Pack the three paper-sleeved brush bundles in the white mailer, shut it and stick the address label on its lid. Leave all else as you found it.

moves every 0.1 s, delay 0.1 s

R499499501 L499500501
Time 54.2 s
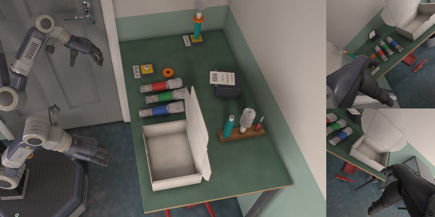C555 R441738365500600500600500507096t515488623i521606624m504606625r487607622l472604602e368748355 L423732468500600501400500493096t515512623i521394624m504394625r487393622l472396602e363724417

B503498500
B511494501
B523488503
B533482504
B542477504
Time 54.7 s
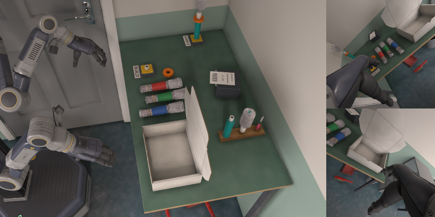C555 R449738363500600500600500507096t515488623i521606624m504606625r487607622l472604602e378747351 L430732466500600501400501493096t515512623i521394624m504394625r487393622l472396602e372724413

B548473505
B552471505
B553471506
B552472505
L497499501 B548474505
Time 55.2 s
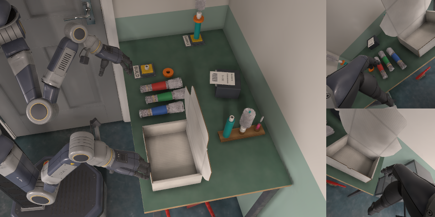C555 R483738350500600500600500510096t515488623i521606624m504606625r487607622l472604602e409747339 L463732452500600501400500491096t515512623i521394624m504394625r487393622l472396602e401724401

B542477504
B534481504
B525486503
B514493502
hold
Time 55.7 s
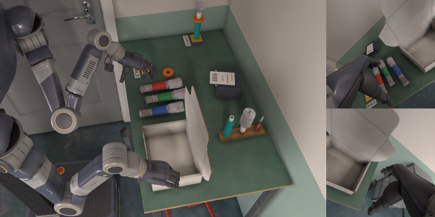C555 R499739345499600500599501511096t515488623i521606624m504606625r487607622l472604602e427748332 L477732447500600501401500489096t515512623i521394624m504394625r487393622l472396602e418724394

hold
hold
hold
hold
hold
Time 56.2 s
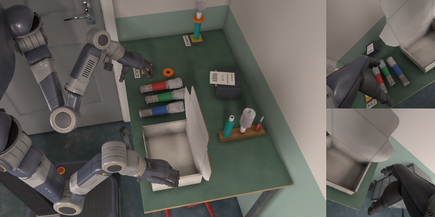C555 R498738346500600500599500511096t515488623i521606624m504606625r487607622l472604602e427747332 L476732448500600501401500489096t515512623i521394624m504394625r487393622l472396602e418724394

hold
hold
hold
hold
Rt500507501i500493501m500492500r500493500l500495503 L501499503500503498500t500493501i500507501m500508500r500508500l500505503
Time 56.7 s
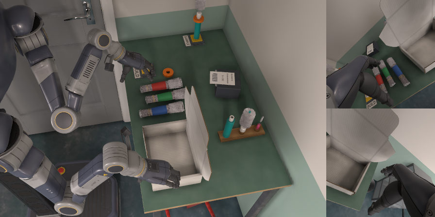C555 R498738346500600500599500511096t515488623i521605624m504606625r487606622l472604602e427747332 L476732448500600501400500490096t515512623i521395624m504394625r487393622l472396602e418724394

R501498500501500500500t500512501i500488501m500488500r500488500l500491505 L504499506500506496500t500489501i500512501m500512500r500512500l500509505
R504495499504500501500t500512501i500487501m500488500r500488500l501491504 L507499511500510493500t500488501i500513501m500512500r500512500l501509504
R507490498507500501500t500512500i500489500m500488500r500488500l501490504 L510499515500514490500t500488500i500510500m500511500r500511500l501510504
R513484495512499501500t500512500i500489500m500488500r500488500l500492503 L513499519500519488500t500491501i500503500m500502500r500506500l500505502
R518480494517499502500t500512500i500490500m500488500r500488500l500487502 L515498521500521486500t500498500i500501500m500502500r500502500l500504502
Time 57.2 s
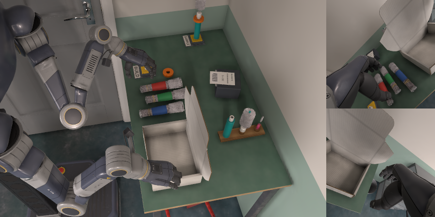C555 R502734345498599511599501511066t515506624i521587626m504587625r488588622l472590609e432745330 L482732454514599500402514512070t515495625i521411626m504410625r488410622l472409608e427725401

R522476492520499503500t500512500i500489500m500488500r500488500l500487501 L515498523500522485500t500493500i500503500m500502500r500502500e532497530
R524474492521499503500t500511500i500488500m500488500r500488500l500490499 L515498523500522485500t501483499i500509500m500506500l500501500e532496534
R524473492522499503500t500509500i500488500m500488500r500488500l500491499 L516498523500522484500t500499500i500501500m500501500e530496538
R523474492522499503500t500509500i500494500m500495500r500495500l500496500 L516497524501522484500t500506500i500498500m500501500e523501543
R521476492520500502500t500503500i500495500m500495500r500496500l500495500 L514496523501521488500e503523557
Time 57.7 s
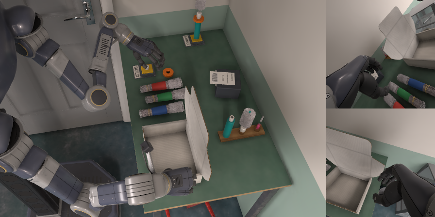C555 R516719341491585552599502514031t515524625i521570626m504570625r488570622l472573609e447735326 L493730467541590488426541554063t515491625i521413626m504412625r488412622l473414610e443724421

R520478493518500502500t500503500 L511498520501519492500e487535563
R518479495517500502500t500502499i500497499m500498499 L508500517500518495500e483528562
R518480495517499502500t500508498i500496499m500498499 L507499515501518499500e485517561
R518481494517499502500t500501500i500501500m500501500 L507499514502518502500e488507560
R518482493516500502500m500500501 L507498514503518504500e491498559
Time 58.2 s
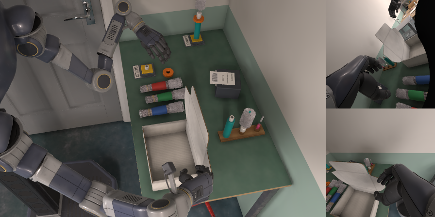C555 R526708339486565575599502516022t515529623i521565625m504567625r488568622l472570609e455725323 L498730474537590477448541575066t515493625i521413626m504413625r488412622l473414610e436736455

R518482494516500502500 L506497514504518505500e493489558
R519480494518500502500 L506498514505519507500e495480557
R521478494520499503500 L507498515505521508500e499467558
R522478494520499503500 L506498516505522509500e503457554
R520480495518500502500 L505498514505520508500e507453543
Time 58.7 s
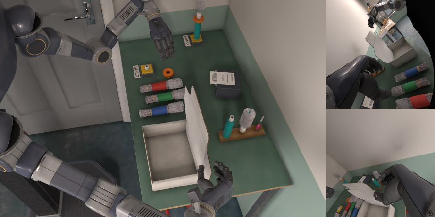C555 R538696337482534592598501519026t515526624i521568625m504567626r488568622l472570609e462713321 L501729482514596474476529593066t515493625i521413626m504413625r488412622l473414610e434722486

R516483495515500502500 L504498511504516507500e509456530
R510488496510500501500 L503499507503511505500e508465518
R505493498506500501500 L501499505502506502500e506477509
R501496499
L498499500500501500500
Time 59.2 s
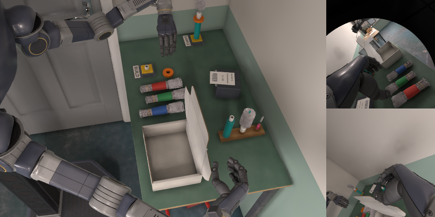C555 R544690335481517597598500519026t515526624i521568625m504567626r488568622l472570609e465707319 L503729487502597478492523597066t515493625i521413626m504413625r488412622l473414610e437706496

hold
hold
L499500499
hold
R497499500 L498499498
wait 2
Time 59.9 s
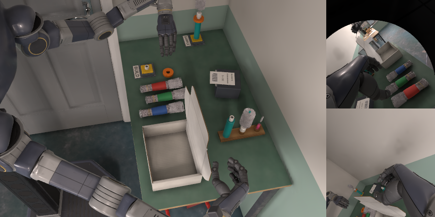C555 R543690335481518597598500519026t515526624i521568625m504567626r488568622l472570609e465707319 L503729486502597477492523597066t515493625i521413626m504413625r488412622l473414610e437707495

L498500500
hold
hold
R498502500 L499502499
R498507500e500507500 L499507499e501506500
R499513499e501514499 L498513499e501513500
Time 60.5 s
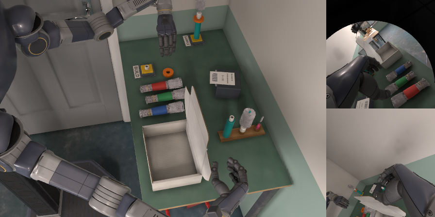C555 R543691335481518597598500519026t515526624i521568625m504567626r488568622l472570609e465709319 L503730486502597477492523597066t515493625i521413626m504413625r488412622l473414610e437708495

R499518500e501518499 L499518500e502518500
R499522500e500521500 L499522500e502520499
R498527500e499523500 L499527500e501523499
R498526500e499523500 L499526499e501522499
R499522500e500521500 L498522499e501520499
